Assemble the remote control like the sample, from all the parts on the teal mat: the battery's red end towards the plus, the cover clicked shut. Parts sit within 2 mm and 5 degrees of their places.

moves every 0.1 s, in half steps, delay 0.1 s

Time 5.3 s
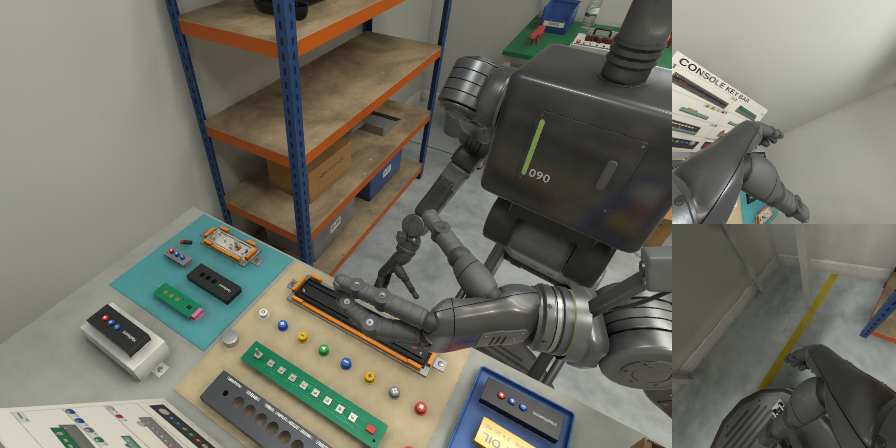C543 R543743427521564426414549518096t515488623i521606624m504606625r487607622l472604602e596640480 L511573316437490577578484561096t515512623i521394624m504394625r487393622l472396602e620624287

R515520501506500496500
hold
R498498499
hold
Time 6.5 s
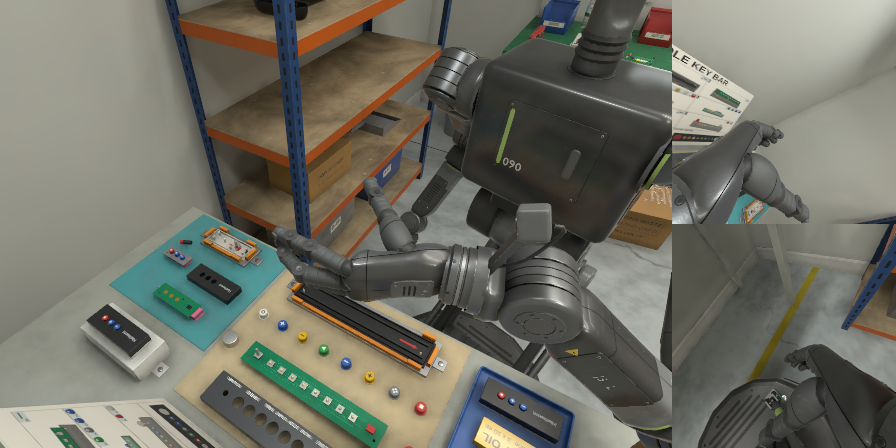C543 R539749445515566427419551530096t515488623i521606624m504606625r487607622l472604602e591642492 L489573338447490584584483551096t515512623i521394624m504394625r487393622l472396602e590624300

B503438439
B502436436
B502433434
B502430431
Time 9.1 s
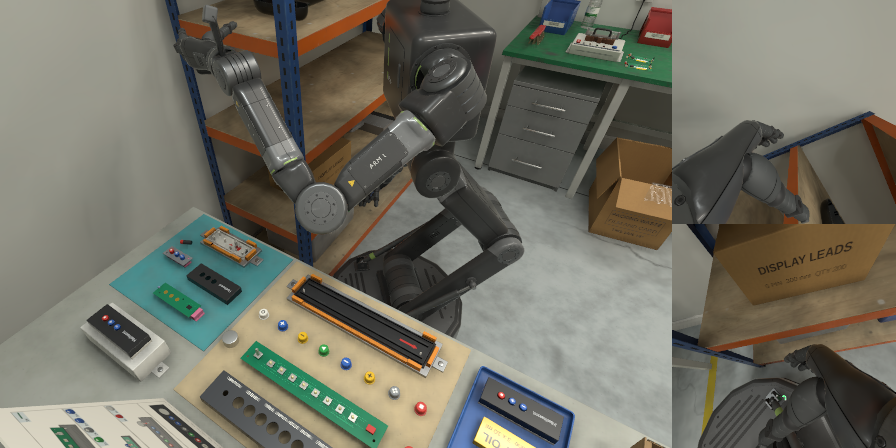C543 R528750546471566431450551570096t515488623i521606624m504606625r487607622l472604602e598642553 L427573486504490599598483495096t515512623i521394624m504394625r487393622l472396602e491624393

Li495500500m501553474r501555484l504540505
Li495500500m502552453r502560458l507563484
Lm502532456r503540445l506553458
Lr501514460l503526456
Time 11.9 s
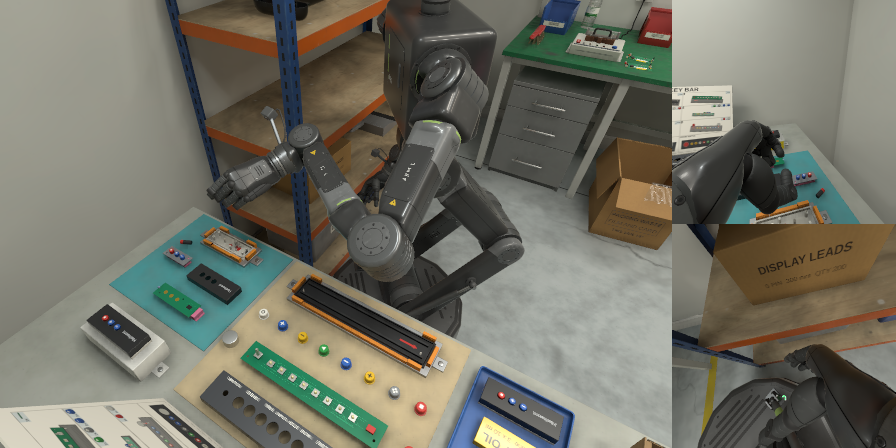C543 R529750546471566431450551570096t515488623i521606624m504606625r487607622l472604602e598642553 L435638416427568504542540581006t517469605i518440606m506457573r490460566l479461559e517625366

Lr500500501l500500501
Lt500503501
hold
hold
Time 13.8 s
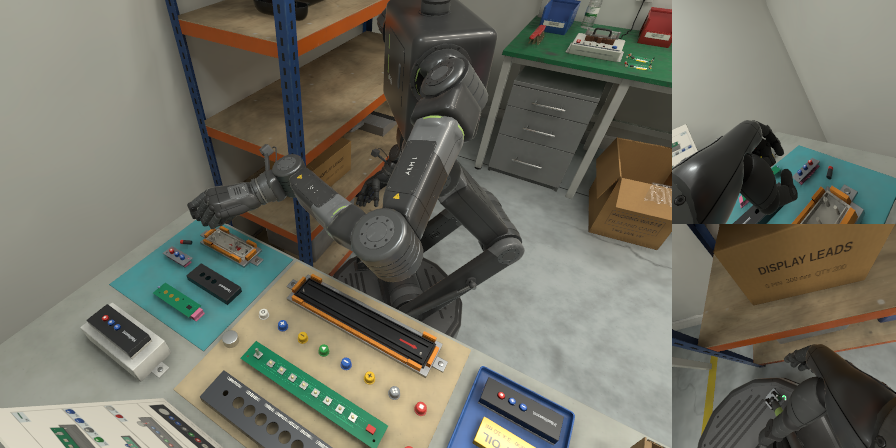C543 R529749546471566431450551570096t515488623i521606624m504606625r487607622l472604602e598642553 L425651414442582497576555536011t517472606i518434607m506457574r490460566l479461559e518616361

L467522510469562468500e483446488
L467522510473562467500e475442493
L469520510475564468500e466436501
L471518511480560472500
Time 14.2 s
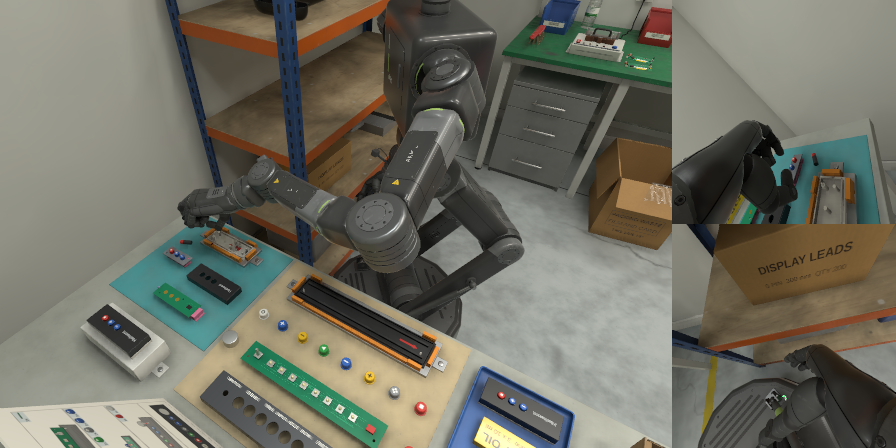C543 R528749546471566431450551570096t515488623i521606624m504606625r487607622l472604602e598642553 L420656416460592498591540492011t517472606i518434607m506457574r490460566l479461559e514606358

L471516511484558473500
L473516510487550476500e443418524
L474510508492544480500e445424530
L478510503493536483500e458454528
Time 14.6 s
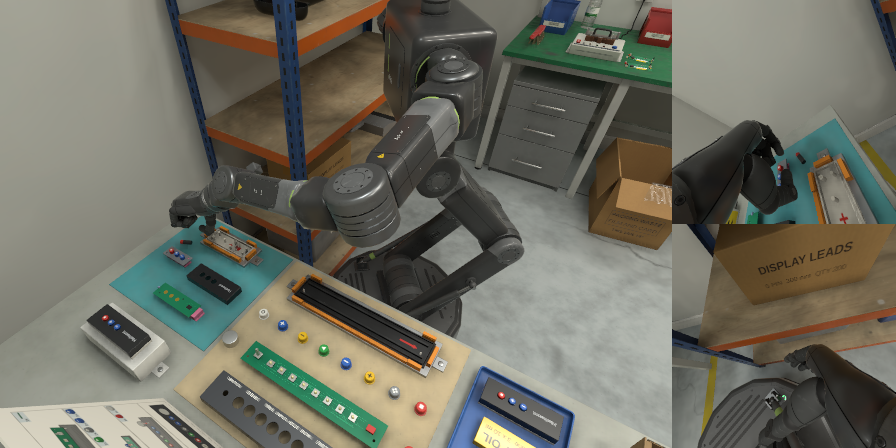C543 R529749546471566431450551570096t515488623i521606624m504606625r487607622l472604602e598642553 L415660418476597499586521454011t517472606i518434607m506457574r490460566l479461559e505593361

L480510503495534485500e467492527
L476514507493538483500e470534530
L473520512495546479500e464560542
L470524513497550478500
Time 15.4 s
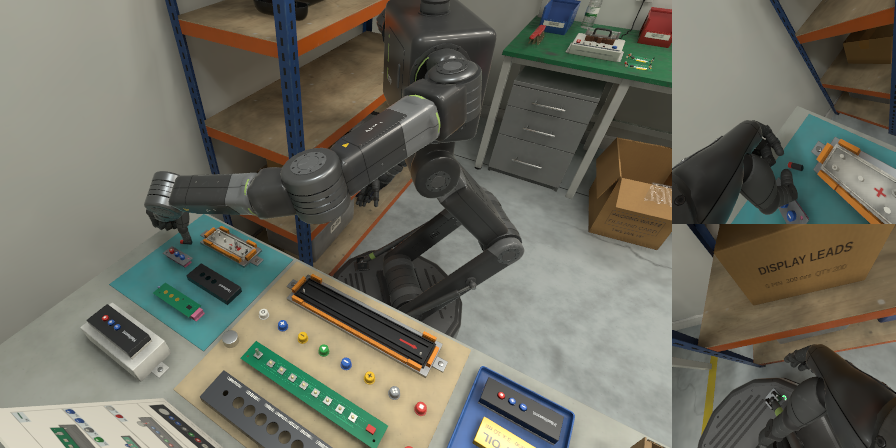C543 R528749546471566431450551570096t515488623i521606624m504606625r487607622l472604602e598642553 L406667421499600500553501415011t517472606i518434607m506457574r490460566l479461559e489600379

L498500499
hold
hold
L496514499497498501500
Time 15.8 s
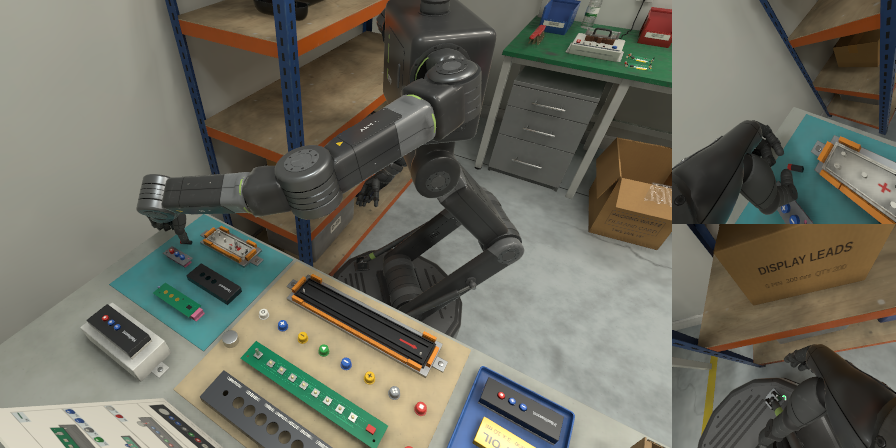C543 R528749546471566431450551570096t515488623i521606624m504606625r487607622l472604602e598642553 L406667421501600501549500413011t517472606i518434607m506457574r490460566l479461559e487601382

L496532499497494503500
L496544499
L498540499
L498530499
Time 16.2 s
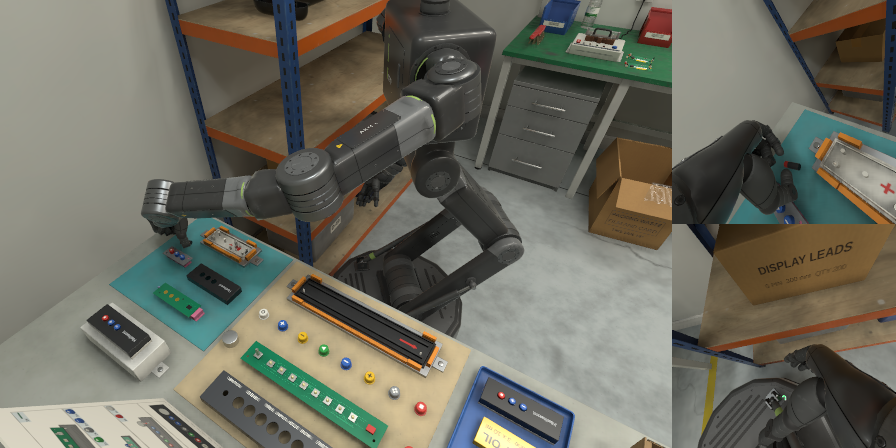C543 R528750546471566431450551570096t515488623i521606624m504606625r487607622l472604602e598642553 L405672421500600499551499414011t517472606i518434607m506457574r490460566l479461559e487603383

L500526500
L498516499
hold
hold
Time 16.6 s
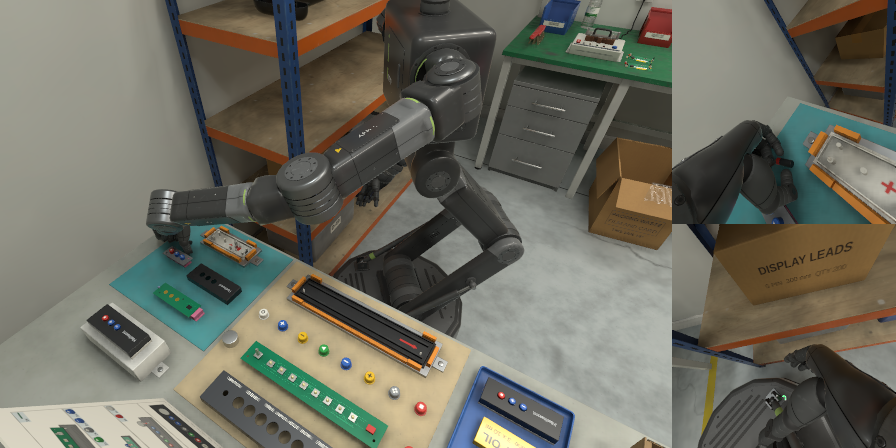C543 R528749546471566431450551570096t515488623i521606624m504606625r487607622l472604602e598642553 L405677421499600499551500414011t517472606i518435607m506457574r490460566l479461559e487606385

Li499499501
hold
Lt500496500i500503501
Lt500495500i500504501
hold
Li500504501
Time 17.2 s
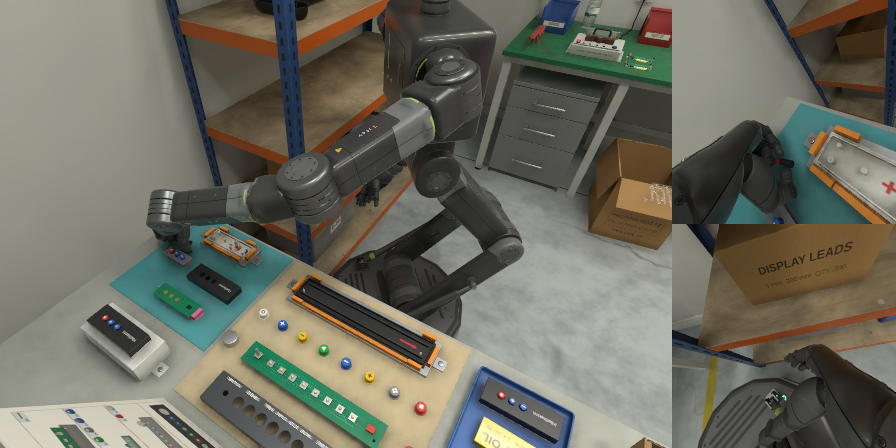C543 R529750546471566431450551570096t515488623i521606624m504606625r487607622l472604602e598642553 L405677421499600499551500414008t517469606i518436607m506457574r490460566l479461559e486606385

L501506498i500504500
Lt500499500i500504500
Lt500498500i500505500
Lt500497500
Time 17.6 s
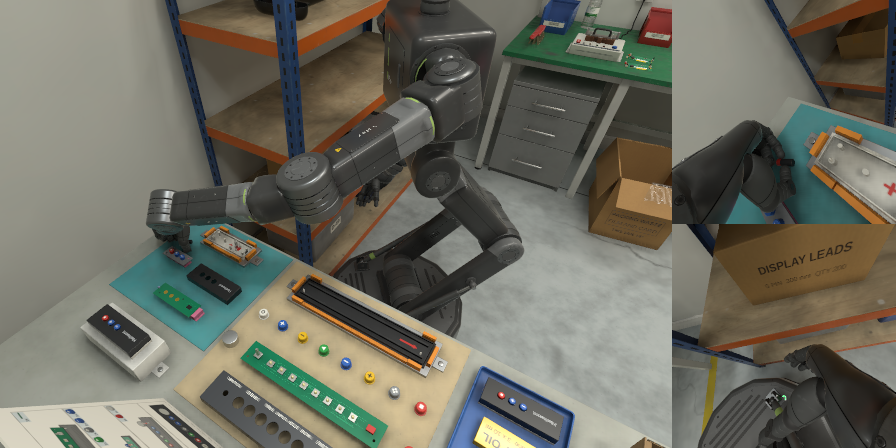C543 R528750546471566431450551570096t515488623i521606624m504606625r487607622l472604602e598642553 L405677421499600500551500414003t517466606i518440607m506457574r490460566l479461559e486606385

Lt500500499i500501500
Lt501498498i501502499m500500497r500500497l500500498
L501504498
L501498498t500497499i500503499m500500497r500500497l501500497
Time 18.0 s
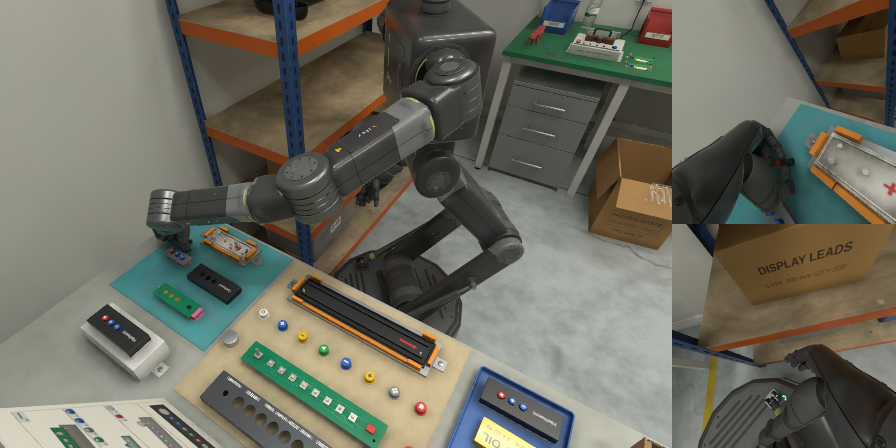C543 R528750546471566431450551570096t515488623i521606624m504606625r487607622l472604602e598642553 L405677421499600499551500414001t518465605i519442607m506457573r490460565l478460558e487606385

L501492498m500500497r500500497
L501484498t500498500m500500497r500500497l501499498
L500474500i500503499m500500497r500500497l500500498
L504458499500504500500t500497499m500500497r500500497l500500498e502472484
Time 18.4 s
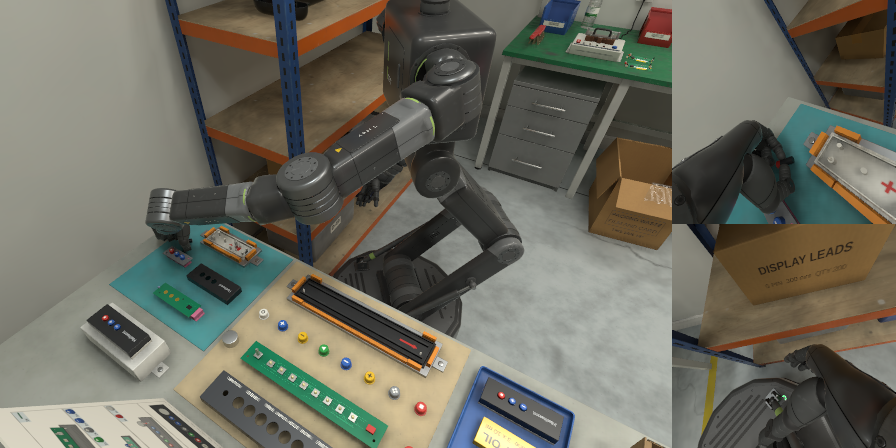C543 R528749546471566431450551570096t515488623i521606624m504606625r487607622l472604602e598642553 L405676421499600499551500414000t518464605i519443607m506456570r490460562l479460556e487605384

L513450498500510500500m500500497l500500498e506466477
L532456492501522498500m500500497r500499498l500499498
L551472488501534498500m500499498
L562486486501548498500l500499499
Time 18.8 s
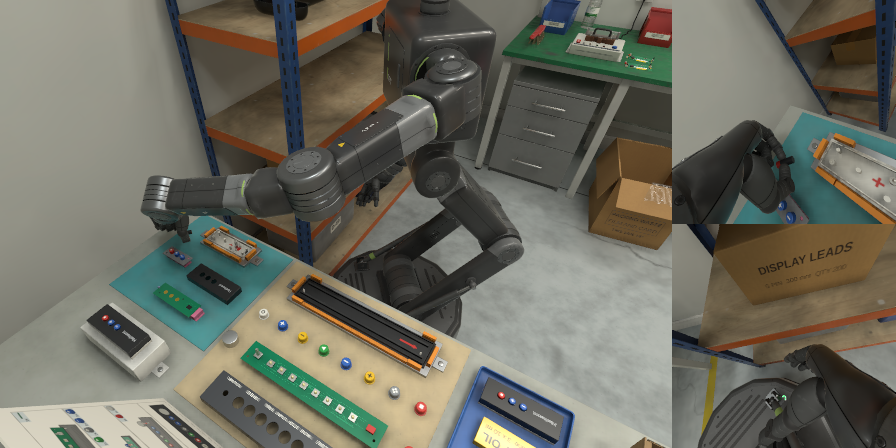C543 R528749546471566431450551570096t515488623i521606624m504606625r487607622l472604602e598642553 L408668420499600499546500411000t518464605i519443607m506456566r490460559l479460553e488600380

L567494485500556500500m500499499r500499499
L569498486501562498500
L569500486501564498500e510498489
L569502486501566498500
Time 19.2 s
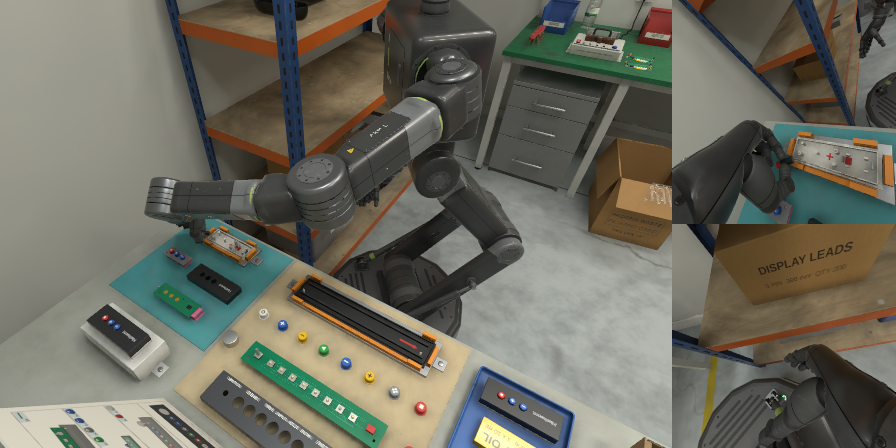C543 R528749546471566431450551570096t515488623i521606624m504606625r487607622l472604602e598642553 L420666417499600499513499401000t518464605i519443607m506455564r490459558l478459552e492600375

L569502484499564497500
L569502484499560497500
L562506486499552497500
L548518491501542498500
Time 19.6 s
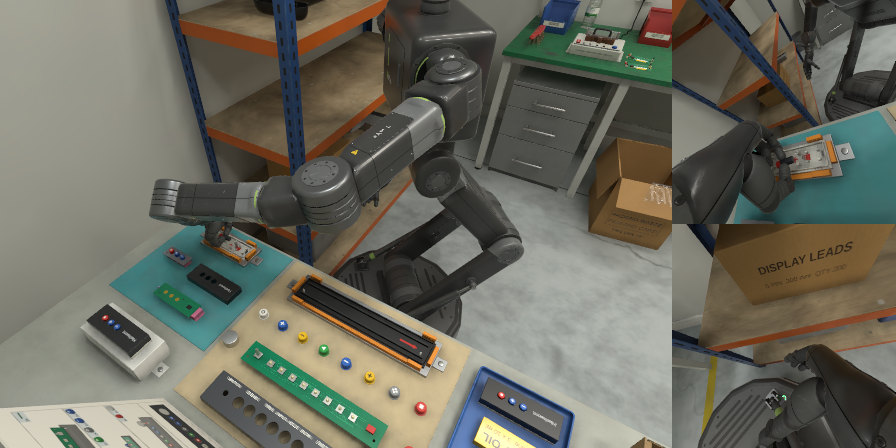C543 R528749546471566431450551570096t515488623i521606624m504606625r487607622l472604602e598642553 L435666414499600499467499405000t518464605i519443607m506455564r490458558l478459552e495600372

L530526494501530498500
L513520498
hold
hold
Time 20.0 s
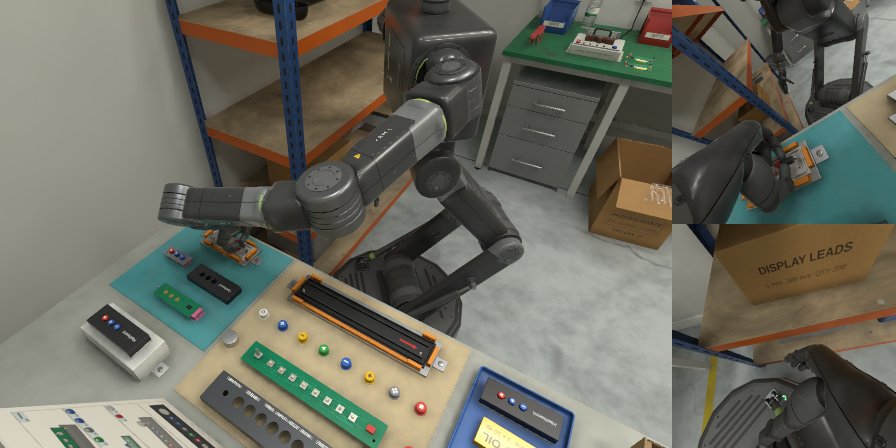C543 R528749546471566431450551570096t515488623i521606624m504606625r487607622l472604602e598642553 L441670413499600500452500412000t518464605i519443607m506455564r490458558l478459552e495602372

L498506499499486497500i501504498r499499500e505496493
L496512499501474498500
L496514499500476500500
L497510501
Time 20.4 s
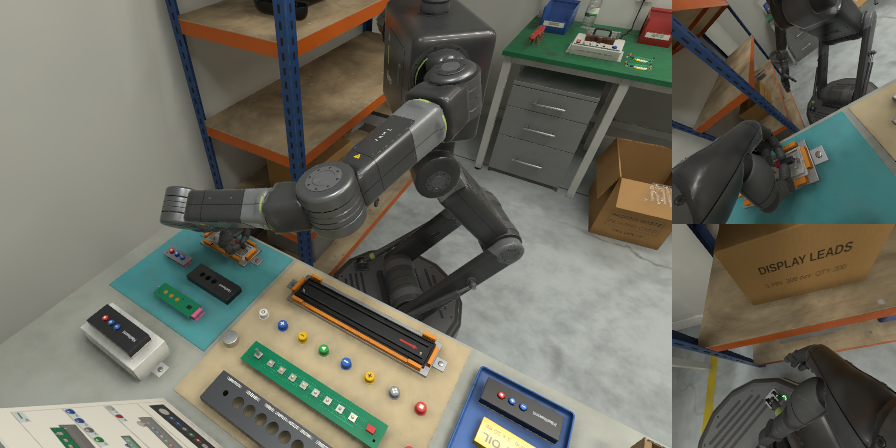C543 R528750546471566431450551570096t515488623i521606624m504606625r487607622l472604602e598642553 L441671413500600499459500409000t518464605i519443607m506455564r490458558l478459552e496602371

L497508501
hold
hold
L498502499
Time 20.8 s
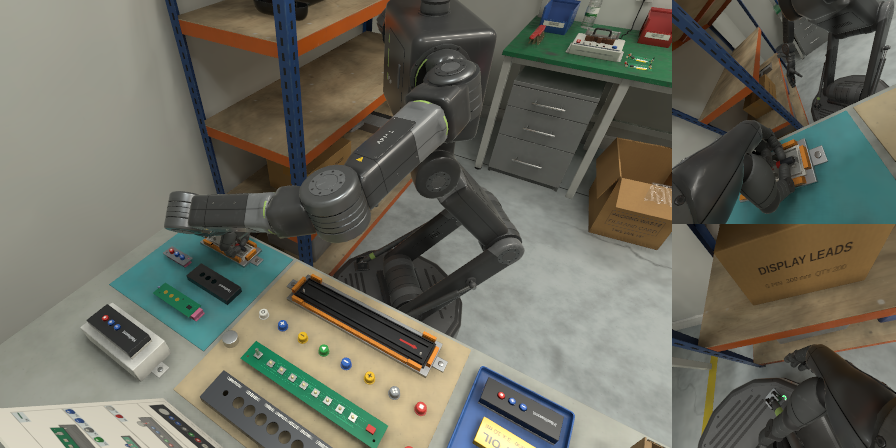C543 R529749546471566431450551570096t515488623i521606624m504606625r487607622l472604602e598642553 L441673413500600500463500407000t518464605i519443607m506455564r490458558l478459552e497602370

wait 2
Lt500499500i500502499
Lt500501500i500501500
Li500499500
Lt500502500i500498500
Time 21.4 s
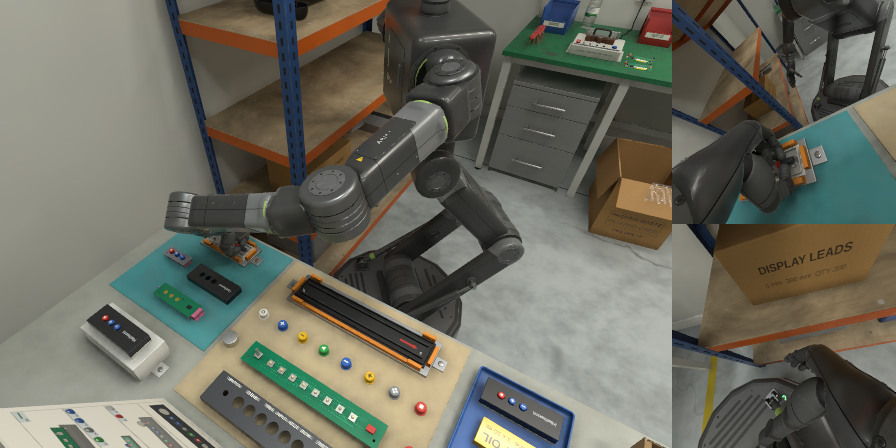C543 R529749546471566431450551570096t515488623i521606624m504606625r487607622l472604602e598642553 L441673413500600500463500407001t518465606i519443607m506455564r490458558l478459552e497602370

Lt500502500i500497500
hold
Lt500501500i500498500
Li500498500
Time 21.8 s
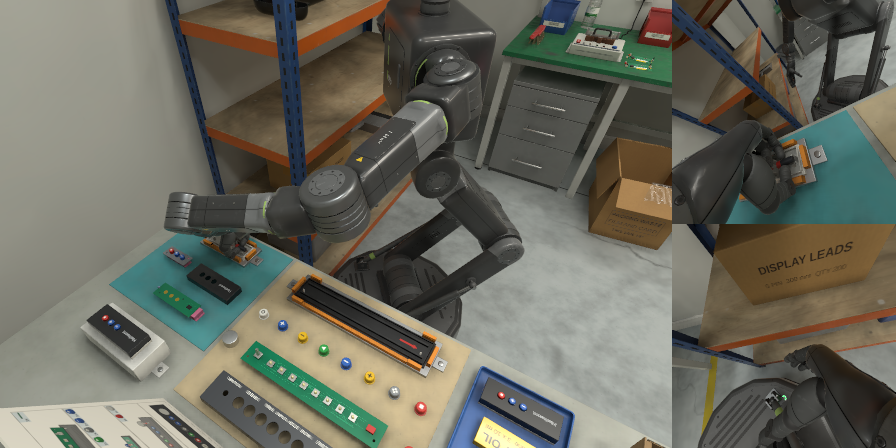C543 R528749546471566431450551570096t515488623i521606624m504606625r487607622l472604602e598642553 L440673413500600500463500407004t518467606i519441607m506455564r490458558l478459552e497602370

hold
Lt500501500
L499496502
L499490502
L497484501i499499501
L498480499m500501504r500500502l500500502
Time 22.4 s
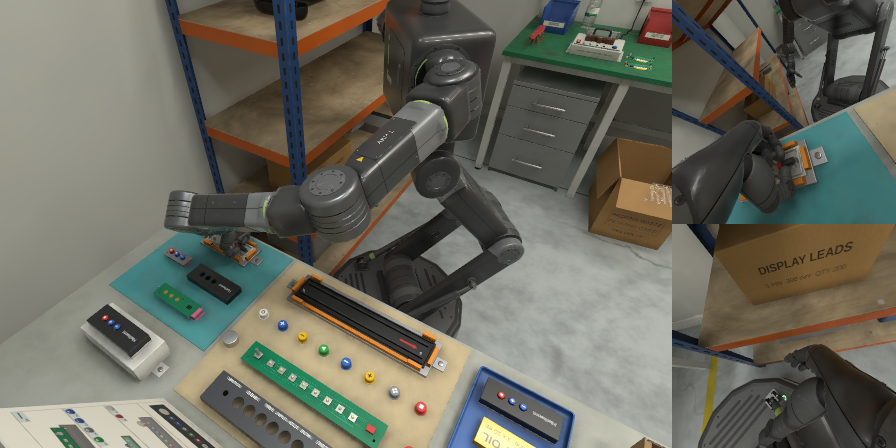C543 R528749546471566431450551570096t515488623i521606624m504606625r487607622l472604602e598642553 L441672413500600500463500407005t518467605i519439607m506455564r490458558l478459552e497602370

L498484499t500500501m500501507r500500504l500500503
Lm500501507r500500504l501502505
Lm500500506r500499503
Lm500500502r500502504l500501502
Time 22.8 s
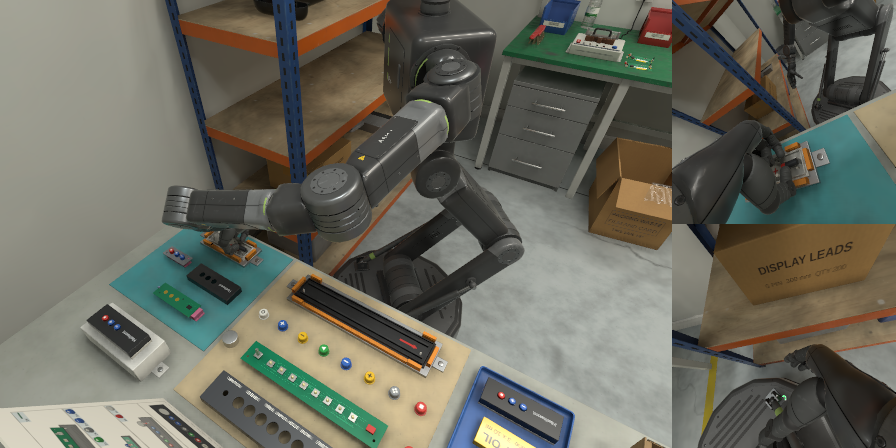C543 R528749546471566431450551570096t515488623i521606624m504606625r487607622l472604602e598642553 L441669412500600500463500407005t518468606i518439608m507457571r490458561l478460556e498601369

Lm500500502r500502504l500500502
Lt500497500i500503500m500500502l500500502
L500498500t500495500i501505500
L503498499
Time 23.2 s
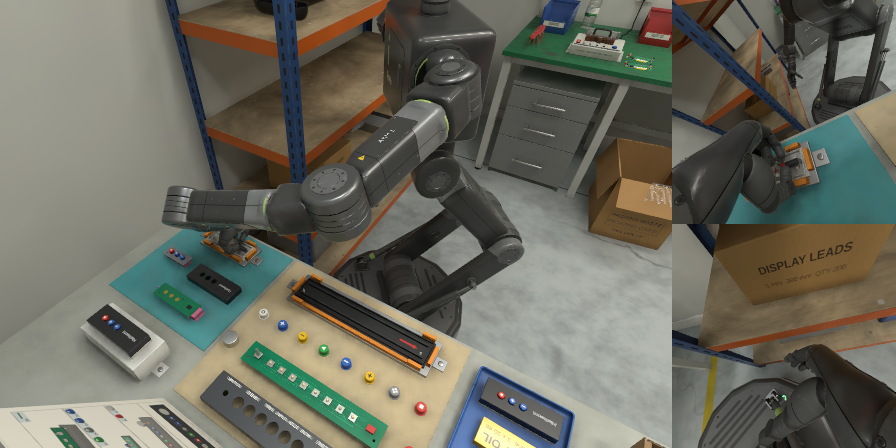C543 R528749546471566431450551570096t515488623i521606624m504606625r487607622l472604602e598642553 L441669412500600500463500407003t518466606i518440608m507457574r490460566l478461559e498601369

L505500498i501505500
Li500505500
L503502499t500499500i500505500
L500502500t500498500i500504500
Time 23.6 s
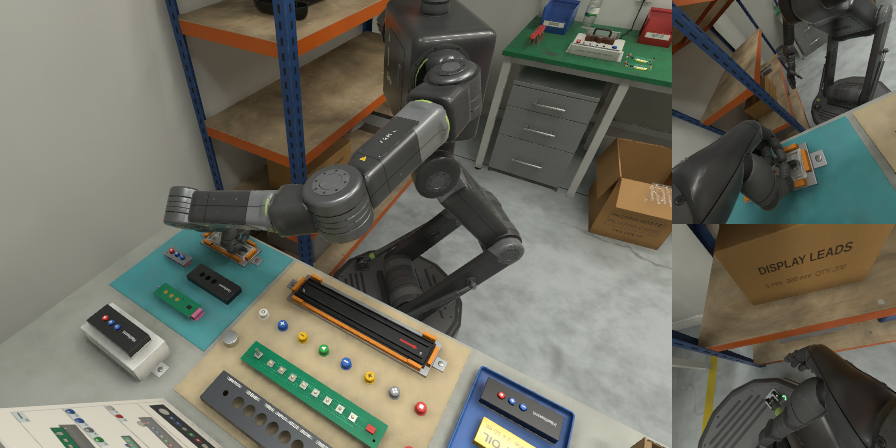C543 R528749546471566431450551570096t515488623i521606624m504606625r487607622l472604602e598642553 L442669412500600500463500407000t518462606i519447608m507457574r490460566l478461559e498601368

L498508499t500497500
L498514499t500496500
L498518499t500495500
L497516501t500498498i500503498m500500499
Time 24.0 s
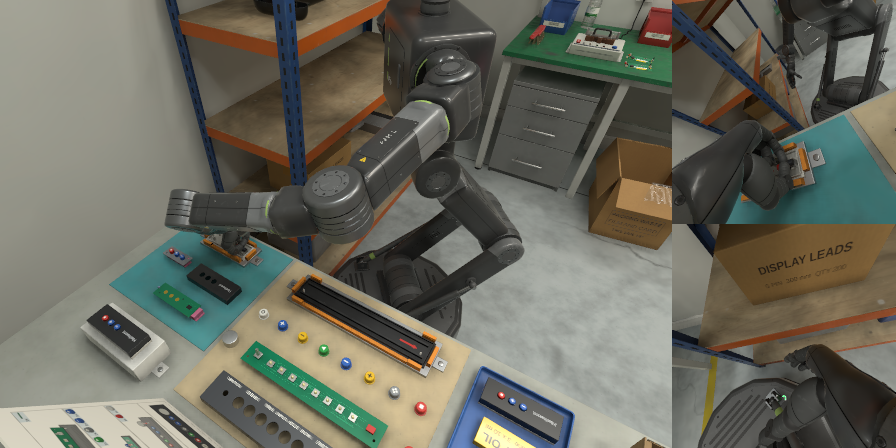C543 R528749546471566431450551570096t515488623i521606624m504606625r487607622l472604602e598642553 L442671412500600500463500407000t517460607i519448608m507457574r490460566l478461559e498602369

L499518502t501496497i501505497m500500497r500500498l501500498
L499518502r500500497
Lm500500497l501500497
Lm500500497r500500497
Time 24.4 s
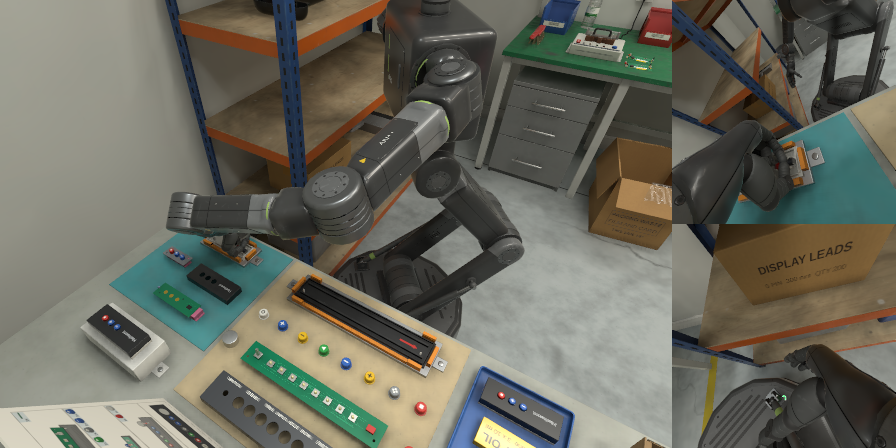C543 R529750546471566431450551570096t515488623i521606624m504606625r487607622l472604602e598642553 L442672412500600500463500407000t518461606i520450606m507457572r490460563l479461557e498603369

L500500500m500500497r500500497l500500498
L500488500
L498472499m500500498r500499498l500499498
L498458499m500500498e503474491
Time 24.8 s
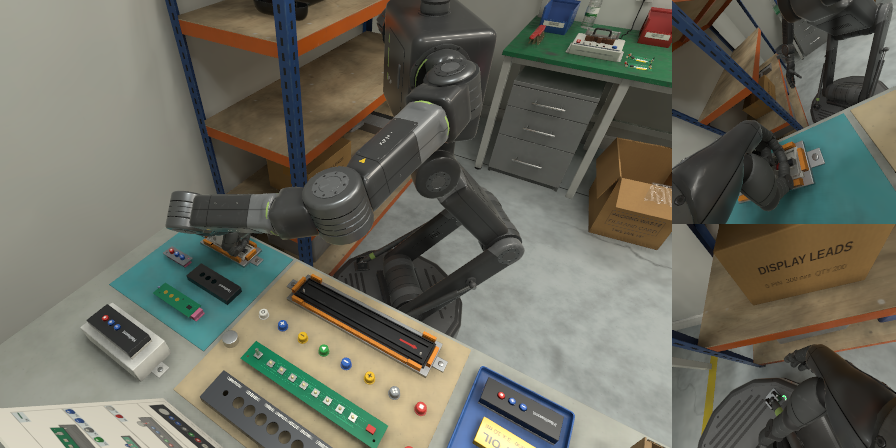C543 R528750546471566431450551570096t515488623i521606624m504606625r487607622l472604602e598642553 L442671412500600500463500407000t518460606i519450607m507456569r490460561l479461555e498602369

L498452499i501504498m500500497r500499498
L500458500t501494497i501505497r500499498l500499498
L499472502m500500497r500499498
Lm500499498r500499498l500499498
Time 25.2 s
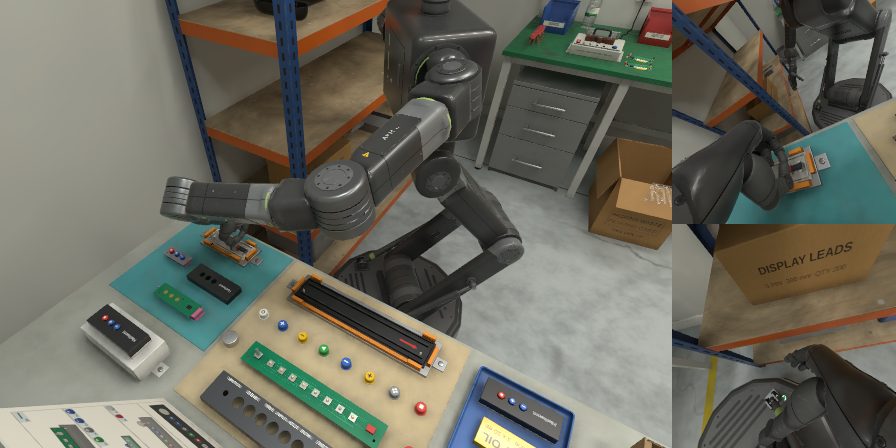C543 R529749546471566431450551570096t515488623i521606624m504606625r487607622l472604602e598642553 L442663412500600500463499407000t518460606i520450607m507456566r490459559l478459553e499598367

Lm500499498r500499498
Lt500498499i500502499m500499498r500499498l500499498
Lt500499499i500501499m500500501r500499500l501500500
Lt500500501i500499502r500500501
Lt501507508i498488512m499504510
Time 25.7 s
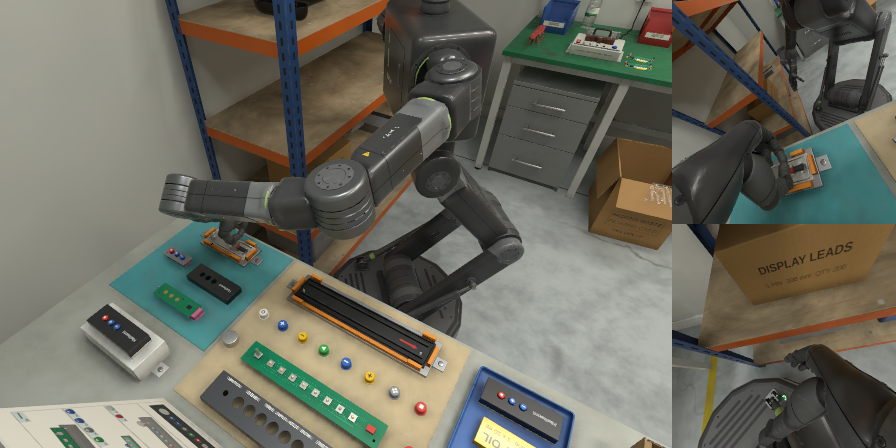C543 R528749546471566431450551570096t515488623i521606624m504606625r487607622l472604602e598642553 L442662412500600500463500407000t518461606i519449607m507456564r490457557l479458552e499598367

Lt497525518i498469519m498493538r500501502l500500501
Lt498543517i500453515m498465556r500500504l500500503
Lt497542509i503460506m499439550r500502506l500501503
Lt500528500i504477499m500444525r500501503l501502506
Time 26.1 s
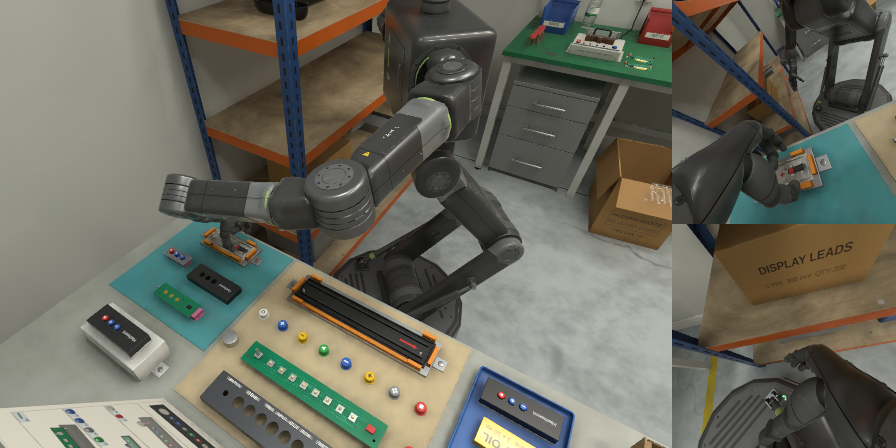C543 R528749546471566431450551570096t515488623i521606624m504606625r487607622l472604602e598642553 L442662412500600500463500407068t515499626i518404627m505428621r490458561l478459554e499598367

Lt500513497i505491498m502467505r500500502l500501503
Li504495499m502487499r500500502
Lr500501503l500500502
L494500498500496500500t500492501i501503500m500504499l500501502
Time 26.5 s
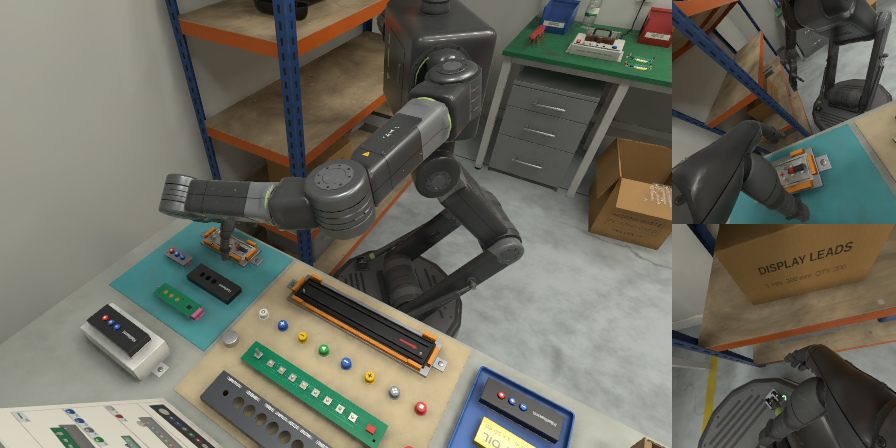C543 R528749546471566431450551570096t515488623i521606624m504606625r487607622l472604602e598642553 L442662412500600500463500407096t515512623i524395625m507394625r490459564l478460558e499598367

L488500487500482500500t500485502i500510501m500511500
L479500476500464500500t500483501i500515501m500512500
L473500467500446500500t499486500i500513500m500513500
L471500467500436500500t499488500i500511500m500512500
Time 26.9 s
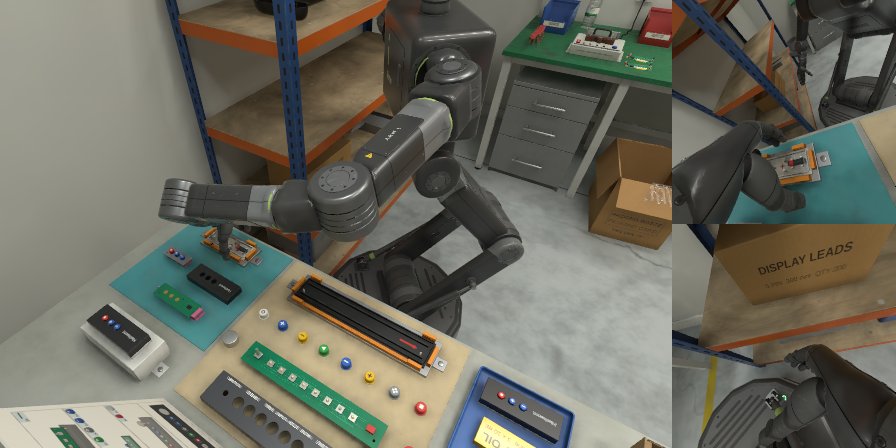C543 R528749546471566431450551570096t515488623i521606624m504606625r487607622l472604602e598642553 L439662409500600500477500403076t516497624i524407626m507405625r490460566l478461559e501598366

L471500467500430500500t500487500i500511500m500512500e536490470
L473500469500428500500t500491500i500512500m500512500
L474498472500428500500i500505500m500505500
L476500472500426500500t500498500i500505500m500505500
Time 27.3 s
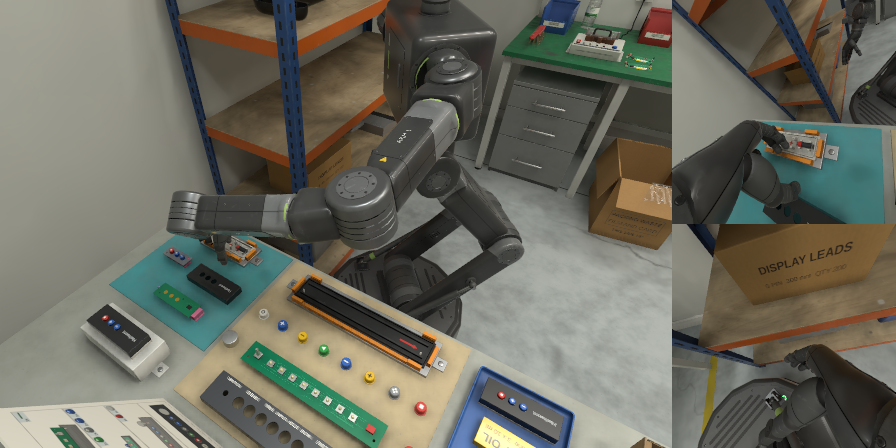C543 R528749546471566431450551570096t515488623i521606624m504606625r487607622l472604602e598642553 L434662402501600500529499404047t515483624i524422625m506421625r490460566l478461559e509596359

L476500472500426500500t500495500i500503500
L478500473499426502500t500502500i500501500m500501500e531478479
L477498475499426502500t500495499i500504499m500503499
L478498478500426500500t500501500i500500499m500501500
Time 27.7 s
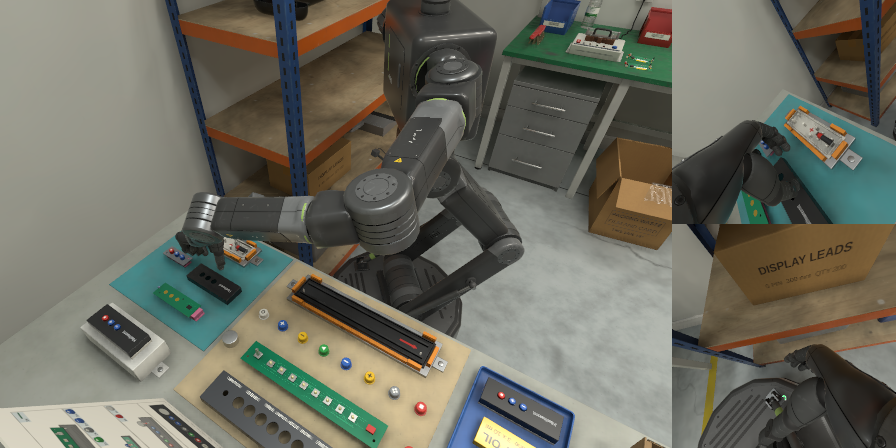C543 R529749546471566431450551570096t515488623i521606624m504606625r487607622l472604602e598642553 L430663397500600499571499429044t515482624i524424625m506423625r490460566l478461559e515593355

L478500478500426500500i501500500
L476500477500424500500i500498501
L477500475500424500500
L477500475500424500500t500501500
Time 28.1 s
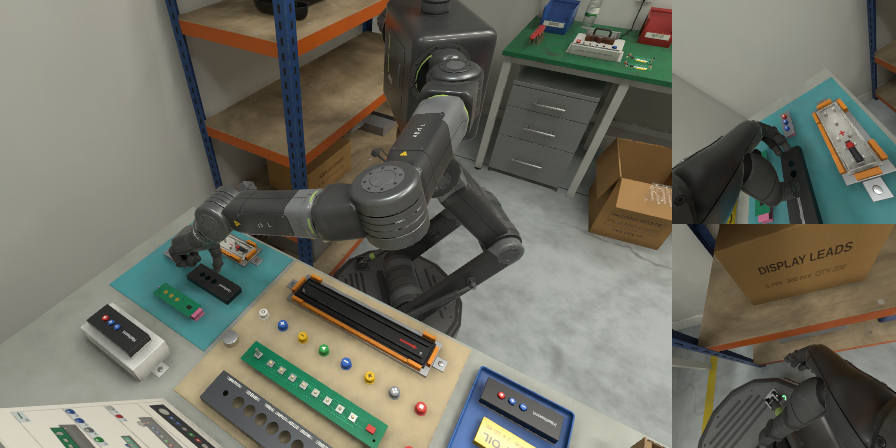C543 R529749546471566431450551570096t515488623i521606624m504606625r487607622l472604602e598642553 L426663393501600500593499465043t515481624i524424626m506424625r490460566l478461559e516590354

L477500475500426500500
L477500475499426502500e479504512
L475498474499424502500e471506517
L475498474498424499500e462508523
